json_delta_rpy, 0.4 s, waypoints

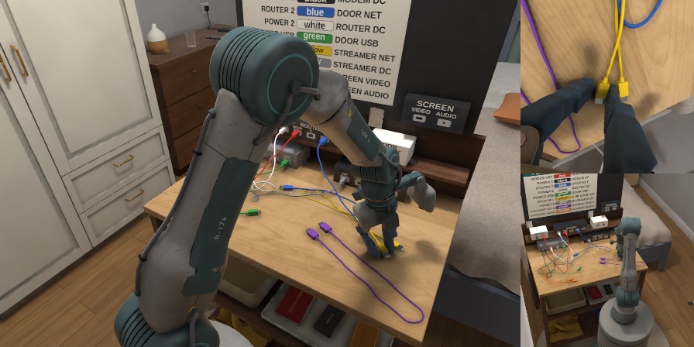R 484 -283 14, 8 -23 -97, 60 -77 23, 23. Base. Camera -169 -275 645, 74 37 -56, 41 -91 -5

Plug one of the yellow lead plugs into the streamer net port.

{"arm": {"position": {"x": 10.6, "y": 6.2, "z": -2.8}, "rotation": {"roll": -0.2, "pitch": -0.1, "yaw": -0.4}, "grip": 0.16}, "base": {"forward": 0.1, "left": 0.0, "turn_left": 0.0}}
